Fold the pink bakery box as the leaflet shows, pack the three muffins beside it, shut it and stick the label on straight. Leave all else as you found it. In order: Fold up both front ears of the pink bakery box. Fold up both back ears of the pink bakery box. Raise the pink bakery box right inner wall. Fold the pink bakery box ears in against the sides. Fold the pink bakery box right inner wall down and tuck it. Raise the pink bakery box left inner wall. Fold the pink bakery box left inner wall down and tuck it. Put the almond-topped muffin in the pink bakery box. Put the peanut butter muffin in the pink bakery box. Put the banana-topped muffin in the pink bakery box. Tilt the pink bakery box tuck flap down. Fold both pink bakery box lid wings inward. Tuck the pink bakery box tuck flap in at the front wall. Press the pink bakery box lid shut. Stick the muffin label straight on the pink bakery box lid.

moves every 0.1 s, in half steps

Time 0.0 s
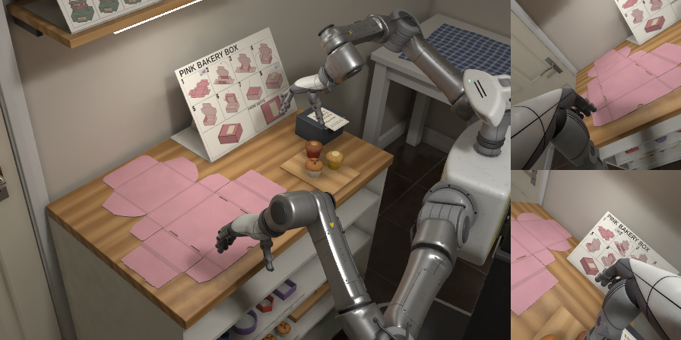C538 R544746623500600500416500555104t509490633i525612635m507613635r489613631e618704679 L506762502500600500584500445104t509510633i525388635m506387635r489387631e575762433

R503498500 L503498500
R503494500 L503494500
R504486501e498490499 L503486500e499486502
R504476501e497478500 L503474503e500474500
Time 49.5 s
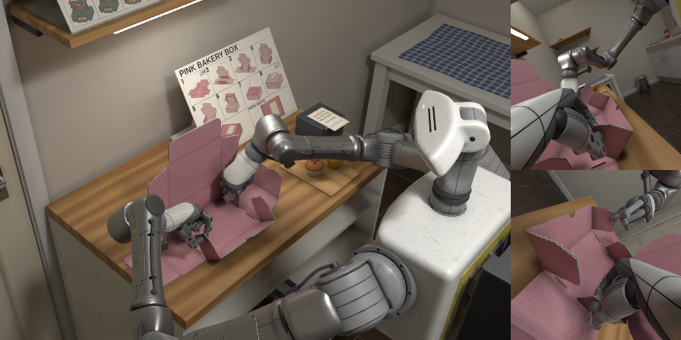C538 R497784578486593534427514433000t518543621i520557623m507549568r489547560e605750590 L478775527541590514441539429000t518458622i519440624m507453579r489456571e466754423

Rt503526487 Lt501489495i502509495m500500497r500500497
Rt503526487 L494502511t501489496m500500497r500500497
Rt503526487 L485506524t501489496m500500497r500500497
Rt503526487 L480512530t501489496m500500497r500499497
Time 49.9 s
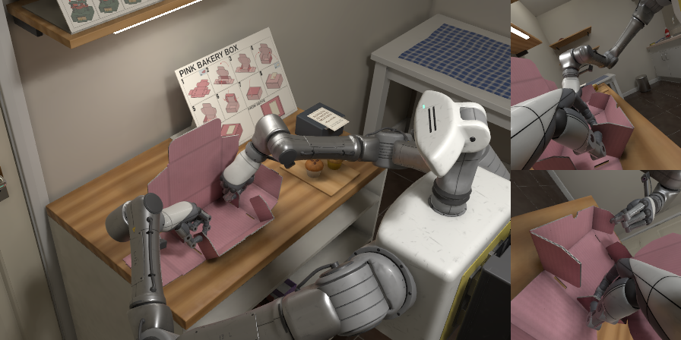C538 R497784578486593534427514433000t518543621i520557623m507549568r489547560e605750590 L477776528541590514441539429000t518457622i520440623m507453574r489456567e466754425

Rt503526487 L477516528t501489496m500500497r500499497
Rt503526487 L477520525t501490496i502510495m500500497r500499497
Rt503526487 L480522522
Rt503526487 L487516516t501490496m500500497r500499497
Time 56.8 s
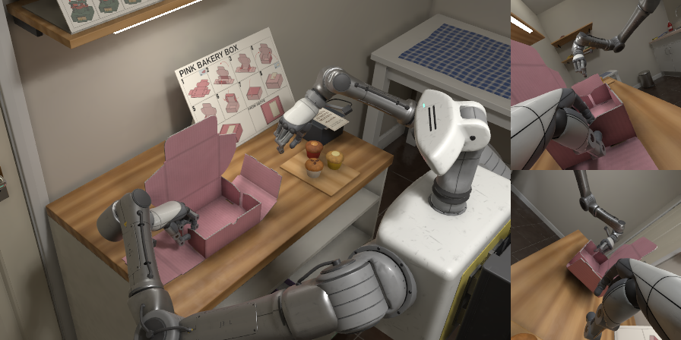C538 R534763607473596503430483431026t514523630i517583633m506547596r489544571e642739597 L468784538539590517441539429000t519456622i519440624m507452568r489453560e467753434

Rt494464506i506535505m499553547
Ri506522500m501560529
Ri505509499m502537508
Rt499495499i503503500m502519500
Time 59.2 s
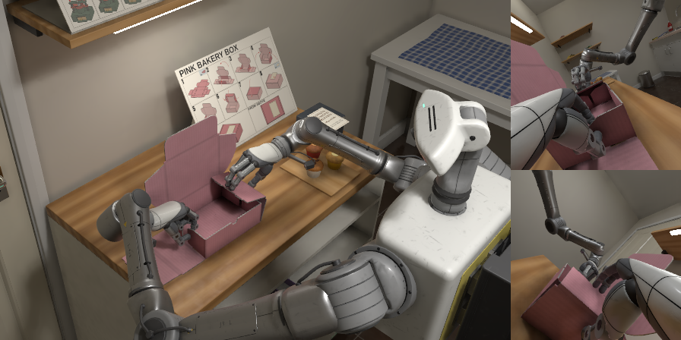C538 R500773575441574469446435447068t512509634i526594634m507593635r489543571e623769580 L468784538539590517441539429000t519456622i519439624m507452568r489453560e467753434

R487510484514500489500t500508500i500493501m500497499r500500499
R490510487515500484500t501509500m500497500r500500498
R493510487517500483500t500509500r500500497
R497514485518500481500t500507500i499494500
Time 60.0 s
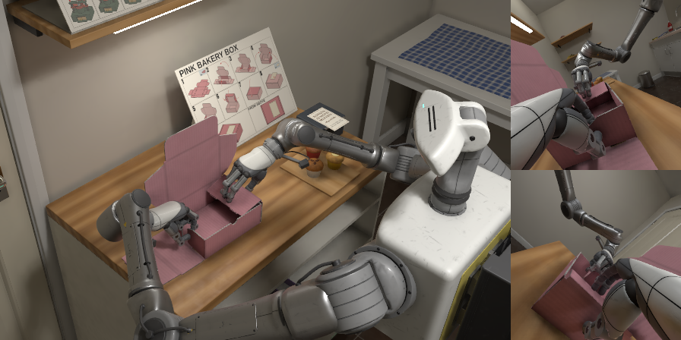C538 R499778572455588484436456437055t513516633i526587635m507587634r489544567e620761586 L468784538539590517441539429000t519456622i519440624m507452568r489453560e466753434

Rt499506500i500495500m500498500
Rt499506500m500498500
R500500497504500495500t499507499i500495500m500498500
R498504496512500489500t499507499m500498500
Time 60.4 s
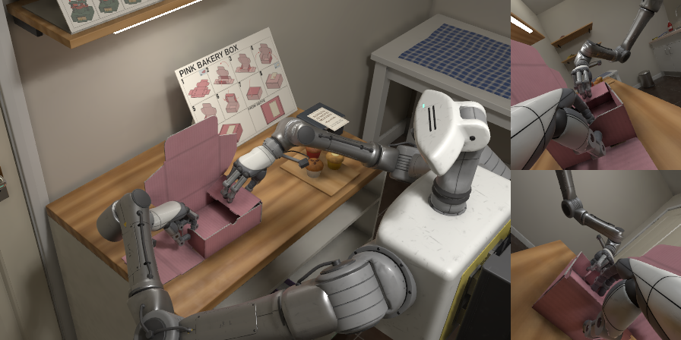C538 R499778572457589487435459436051t513518634i526585635m507585635r489544567e619761586 L468784538539590517441539429000t519456622i519440624m507452568r489453560e466753434

R497508495517500483500t499507499i500495500m500498500
R497508495517500483500t499506500i500495500
R498506496515500484500t498505500i499495500m500498500
R500508497514500486500t498506500i499496500m500498500
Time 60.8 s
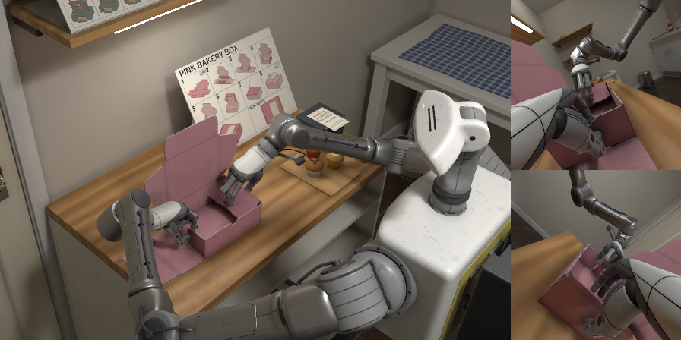C538 R499780572469595498431476432045t514521634i526581635m507582635r489544567e615756589 L468784538539590517441539429000t519456622i519440624m507452568r489453560e466753434

R498508499513500487500t498506499i500496499m500498500
R500506500510500490500t498506499i500496499m500498500
R502504501t498506499m500497500
R505502504499500502500t497507499i500497500
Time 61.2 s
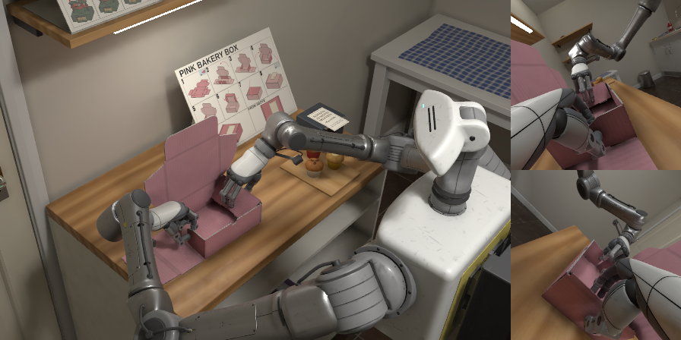C538 R499781572474597503430484431039t514524633i526579635m507579634r489544567e613754590 L468784537539590517441539429000t519456622i519440624m507452568r489453560e466753434

R506502505492500509500t497507499i500496500m500497500r500500499
R508500506486500514500t497508499i500494500m500497500
R509502508482500519500t497509498i499493499m500496499r500501498
R511502509478500524500t497510498i499492499m500496499
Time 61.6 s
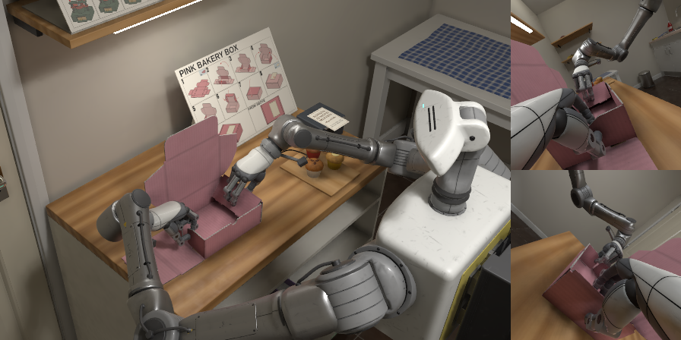C538 R500781573466594495432471432033t515528633i526577635m507576634r489545565e618757588 L468784538539590517441539429000t519456622i519440624m507452568r489453560e467753434

R509502508481500520500t497510498i499491498m500496499r500501498
Rt496510498i499490498m500495499
Rt496510498i499490498m500494499r500500498
Rt495511497i499490498m500494499
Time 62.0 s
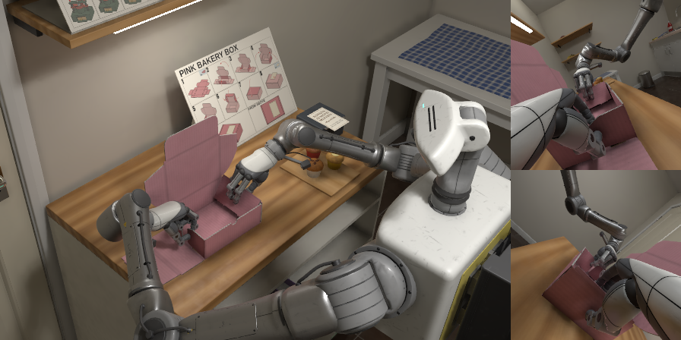C538 R501781574458590487435460435023t516532633i526572635m507572634r489545563e621761586 L468784538539590517441539429000t519456622i519440624m507452568r489453560e466753434

Rt495512497i499491498m500495499
Rt495514496i499492498m500495499r500501499
Rt495515496i499492498m500495499r500501499
Rt495515495i499491498m500494498r500501498
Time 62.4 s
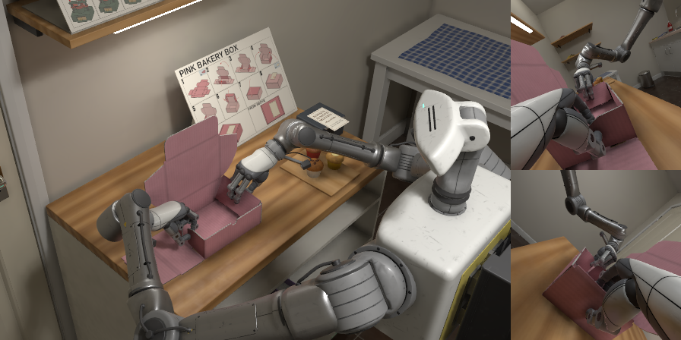C538 R501781574458590487435460435019t516534633i526569634m507569634r489546562e621761586 L468784538539590517441539429000t519456622i519440624m507452568r489453560e466753434

Rt494515495
Rt494516495i499490498m499494498
Rt494516495
R500504500t493514496i499492498
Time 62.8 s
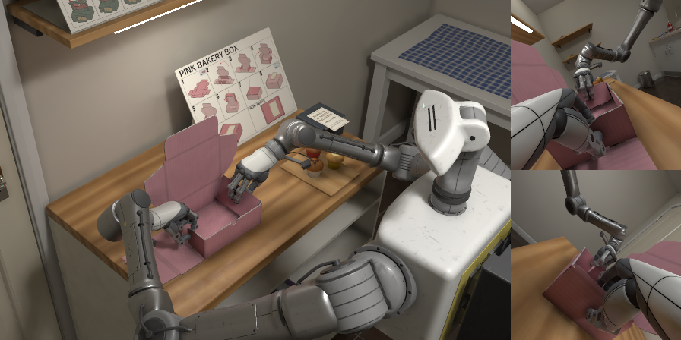C538 R501781574458590487435460435018t516534633i526568635m506568634r489547560e621761586 L468784538539590517441539429000t519456622i519440624m507452568r489453560e466753434

R499518502t493513496i499493498m500496499
R497524500503500497500t493511497
R496526499511500486500t493509497
R493526497518500478500t500510498i498494498m500497499
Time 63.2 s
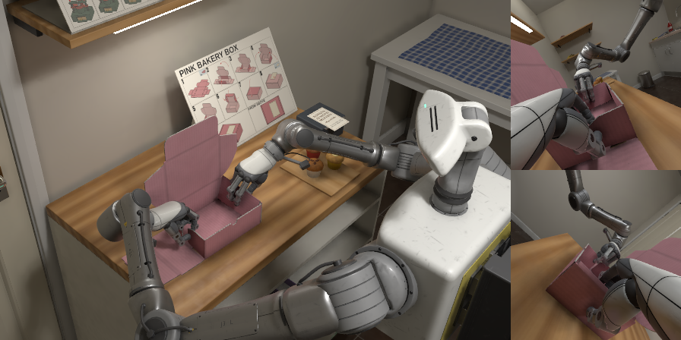C538 R501783575462592492433467433015t517537632i526568635m507568634r489547560e620760587 L468784537539590517441539429000t519456622i519440624m507452568r489453560e467753435

R494520495522500476500t500509498
R495522496520500478500t500508498
R495524496519500477500t500507498
R497526497518500478500t500507498
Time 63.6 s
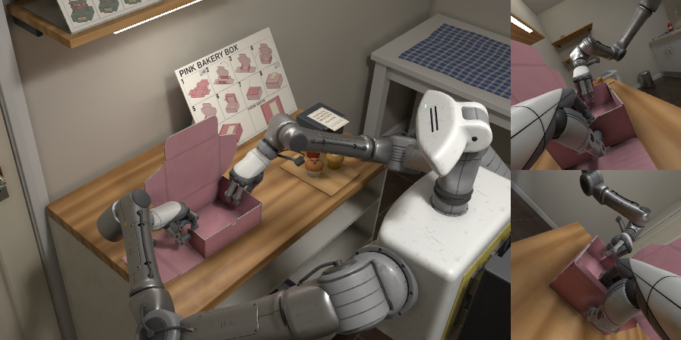C538 R500784575476597507430488430012t517538632i525566634m507567633r489547558e614754590 L468784537539590517441539429000t519456622i519440624m507452568r489453560e467753435

R497526497515500481500t500507498
R500524497510500485500t500507498
Rt500508498m500499500
Rt500508498
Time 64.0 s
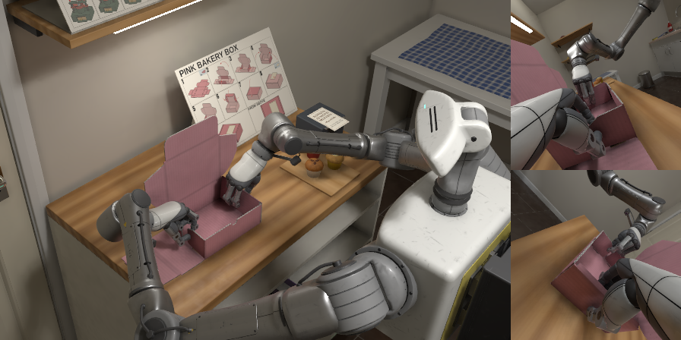C538 R500785575483598514429498429012t517538632i525565634m507566633r489547558e610751591 L468784537539590517441539429000t519456622i519439624m507452568r489453560e467753435

Rt500508498m500499500
Rt500508498i500496500
R503516500t500505499i500498500r500500501
R503506500t500501500i500500499m500501500
R500500497502500494500t500500499i500500499
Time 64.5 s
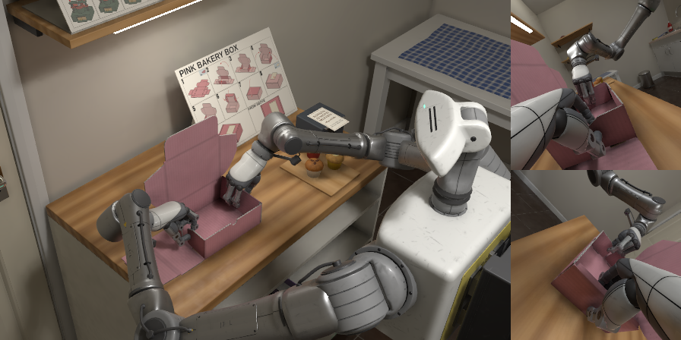C538 R500784575484598514429498429012t517538633i525566634m507566633r489547558e610751591 L468784537539590517441539429000t519456622i519439624m507452568r489453560e467753435

R494500488509500489500t500499500i500500499
R494500485510500488500t500501500i500499500m500499500
R499498492504500495500r500500499
R503498500499500502500t500498501i501505502m500501502r500497512
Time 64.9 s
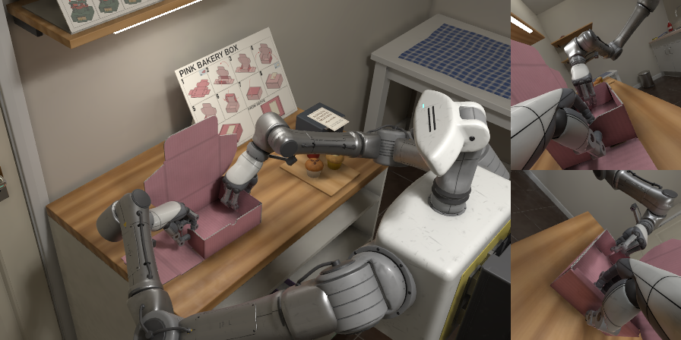C538 R500784573490598519429506430018t516532634i525567634m507566633r489547559e606749591 L468784537539590517441539429000t519456622i519440624m507452568r489453560e466753434

R506498505495500506500t501510498i500499500m500499500r500497511
R508498506494500508500t502523492i499492497m500492497r500499507
R509500508491500508500t504536484i498482493m499485492r500501499
R507500508492500507500t504535484i498483494m499485493r500501497
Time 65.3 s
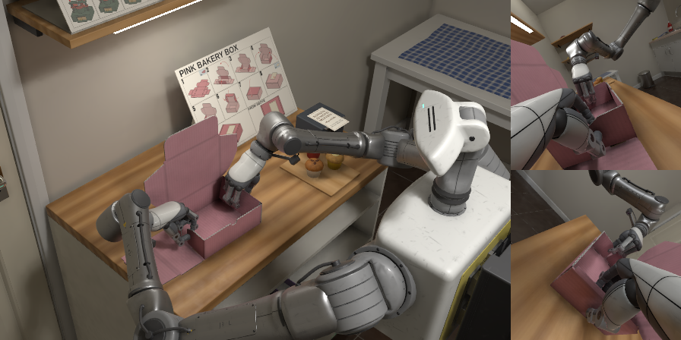C538 R500784574485598515429499429012t516537633i525565634m507564633r489545566e609750591 L468784537539590517441539429000t519456622i519440624m507452568r489453560e466753434

Rt504534484i498484494m499485493
Rt503533484r500501498
Rt503532485i497484494m499485493r500501498
R503498500t503532485r500501498
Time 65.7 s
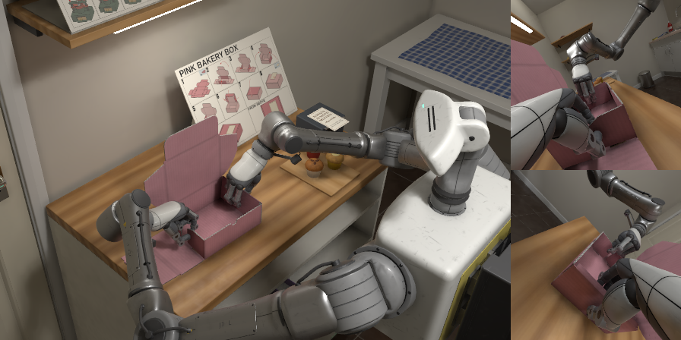C538 R501784574484598513429498429008t517540632i526565634m507564633r489547563e610751591 L468784537539590517441539429000t519456622i519440624m507452568r489453560e466753434

Rt503532485r500500498
Rt503531485i497483493m499484492
Rt503531485r500499498
Rt503531485
Rt502531485
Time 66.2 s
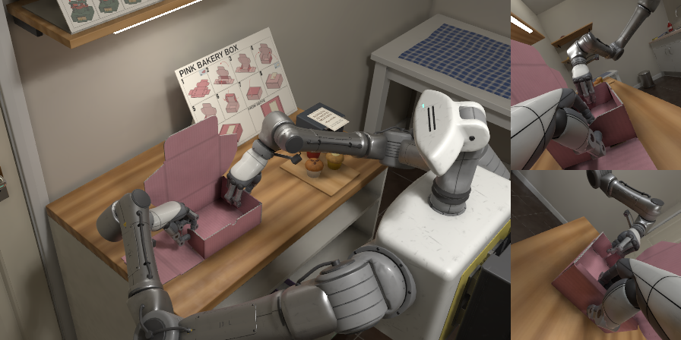C538 R501784575483598513429497429008t517540632i525565634m507564634r489547561e611751591 L468784537539590517441539429000t519456622i519440624m507452568r489453560e466753434

Rt502531485
R500500500t502530485
R499502502499500502500t502530485
R499508502t502530485
R500516500t502530485
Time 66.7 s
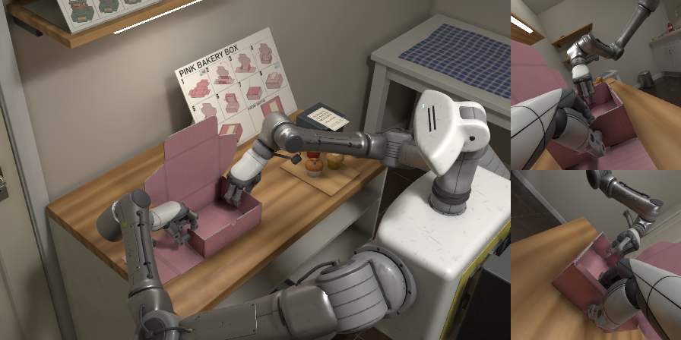C538 R501784575483598512430496429007t517540632i525564634m507563633r489546560e611751591 L468784537539590517441539429000t519456622i519440624m507452568r489453560e467753434

R500524500t502530485
R500530500t502530485
R502532501t504532484i498487495m499487494
Rt503526488i498490496m499490495r500500501
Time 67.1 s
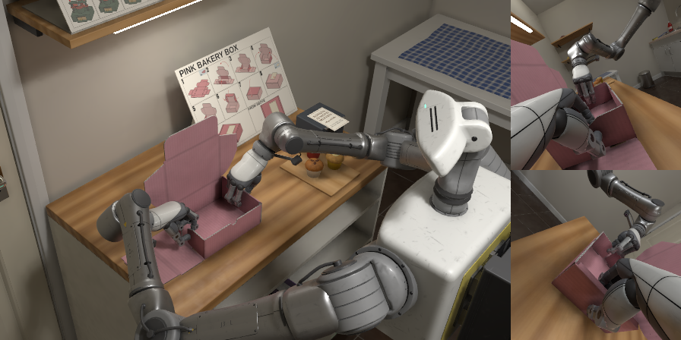C538 R501784575482597513430497429005t517540632i525561633m507561633r489547559e611751591 L468784537539590517441539429000t519456622i519439624m507452568r489453560e467753435

Rt501510497i499497499m499497499
Rt500499500i500501500m500501500
Ri500501500m500501500
R502530501497502497500t500500499i500502500m500502500r500500501
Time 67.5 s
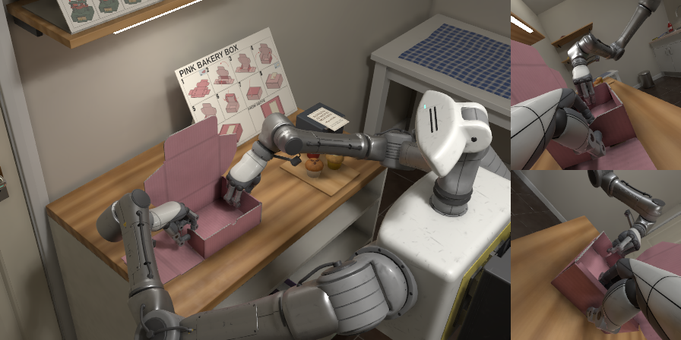C538 R500785575482597514430497429010t516536633i525563633m507562633r489547558e610751591 L468784537539590517441539429000t519456622i519439624m507452568r489453560e467753435

Rt500501499i500502500m500502500
Rt500500499i500503500m500503500r500500502
Rt500499500i501505500m500504500
R506524502
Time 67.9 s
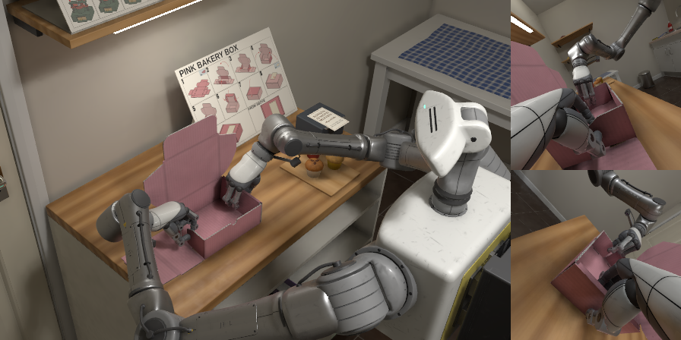C538 R500785574482597514430497429016t516534632i525566633m507566633r489547558e610752590 L468784537539590517441539429000t519456622i519439624m507452568r489453560e467753435

Ri500501500
R507522503i500498500
R507510503t500502499i500497500r500501503
R507494503i500498500
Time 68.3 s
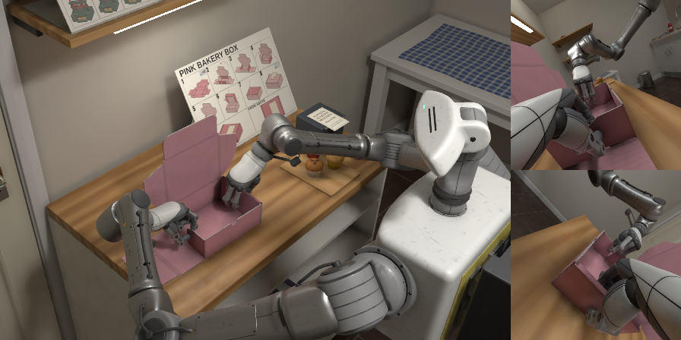C538 R500785574483598514430497429017t516534632i525567634m507568633r489547559e610752591 L468784537539590517441539429000t519456622i519439624m507452568r489453559e467753435

R505482504r500501503
R503476503
R503480500i499497499r500499500
Rm500499500r500499499
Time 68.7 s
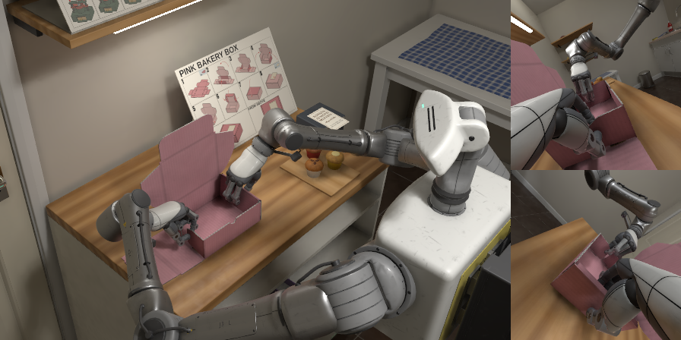C538 R501781575483598513429497429016t516535632i525568634m507568633r489547561e610750592 L468784537539590517441539429000t519456622i519440623m507452568r489453559e466753434

Ri499496499
Rr500500499
Rt500499501
Ri500496500
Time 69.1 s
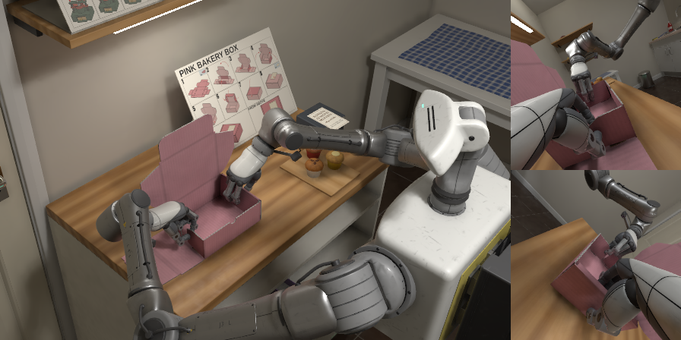C538 R501781575483598512429497429016t516535632i525566634m507567633r489547560e610750592 L468784537539590517441539429000t519456622i519440623m507452568r489453559e466753434

R500502497503500497500t499496501i500499500m500503501r500499502
R493512484510500490500t499496501i500502500m500504501r500499505
R486518476513502487500t499496502i501504501m500503502r500498508
R493512484t499496501i501504501m500502501r500497509
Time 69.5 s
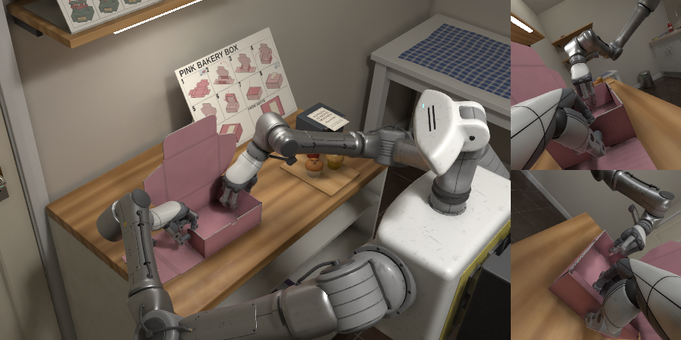C538 R499784572490598519429506430027t515527634i525569635m507571635r489545566e606749591 L468784538539590517441539429000t519456622i519439624m507452568r489453560e466753434

R501504496500500500500t501512498i500498500m500497499r500498506
R506500502496500505500t503527492i498490497m499490496r500499500
R506498505494500508500t505539484i497483494m499484493r500500497
R506498505491500508500t505538483i498483494m499486494r500500497
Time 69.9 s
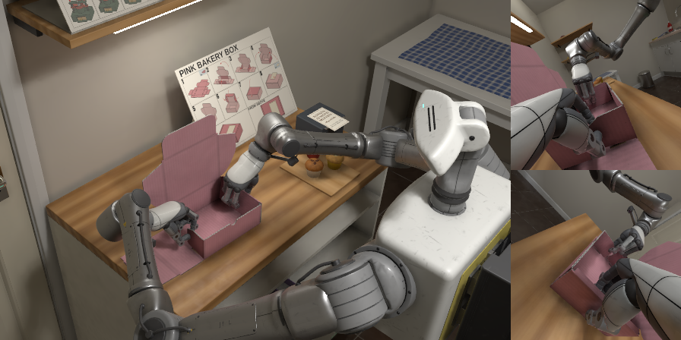C538 R500784573487598517429503430013t516533633i524563633m506562631r489545568e607750591 L468784537539590517441539429000t519456622i519439624m507452568r489453559e466753434

R506498505491500508500t505538483i499488496r500501497
Rt504536483m500495499r500501498
Rt504535484i499492498m500494499r500501498
Rt503531486r500501498
